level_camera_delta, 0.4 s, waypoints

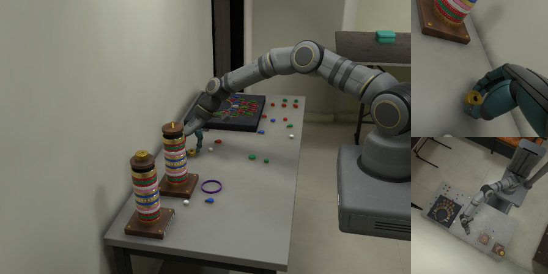R -72 691 1184, 0 100 0, -93 0 -37, 25, tips 13 19 105, 18 57 106, 4 57 105. Base. Camera 709, -2 48 88, 100 4 0

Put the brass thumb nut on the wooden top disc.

R499471495500499500482t502518495i499489497m500494498 B500500500
